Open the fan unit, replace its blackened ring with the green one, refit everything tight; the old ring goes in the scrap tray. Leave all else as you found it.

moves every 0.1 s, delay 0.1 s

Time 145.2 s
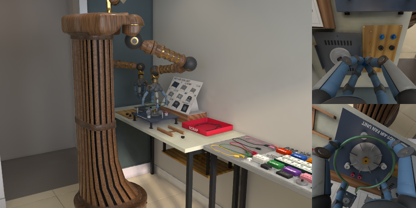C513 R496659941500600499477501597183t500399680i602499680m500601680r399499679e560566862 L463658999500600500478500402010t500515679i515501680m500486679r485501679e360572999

R501519499e496510499 Lt499490494
R501508498e498505498 Lt499490494
Re499501499 Lt499490494
Lt499490495
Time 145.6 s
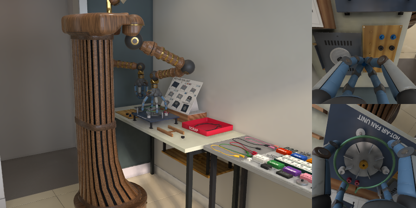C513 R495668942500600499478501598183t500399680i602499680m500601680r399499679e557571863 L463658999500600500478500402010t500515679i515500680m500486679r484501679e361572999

Lt499490495
Lt499490495
Lt499489494
R500499497 Lt499489494
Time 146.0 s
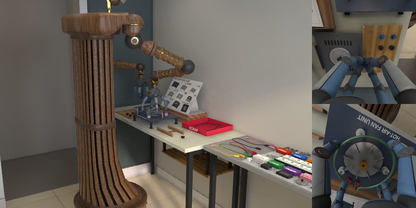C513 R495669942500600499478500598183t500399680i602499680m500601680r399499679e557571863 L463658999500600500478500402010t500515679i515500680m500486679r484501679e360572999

R501499497 Lt499490494
Lt499490494
Lt499490494
Rt501513502m499475504r525504504 Lt499490495
Lt499490495
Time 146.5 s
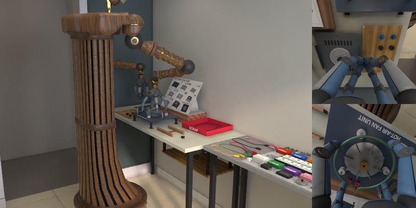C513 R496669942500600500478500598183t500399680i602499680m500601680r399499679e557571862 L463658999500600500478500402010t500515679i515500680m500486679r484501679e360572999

Lt499490495m500514492
Lt499489494
Lt499489494i484501491
Lt499489494r518500489
Lt499490494
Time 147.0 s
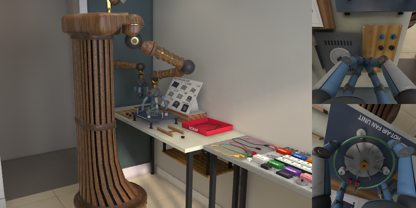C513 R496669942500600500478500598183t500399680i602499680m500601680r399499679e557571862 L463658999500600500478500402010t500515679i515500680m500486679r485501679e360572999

R500500498 Lt499490494
R500502498 Lt499490494
R500503499i473502504m499474504 Lt499490495
R500503499501499500500 Lt499490495
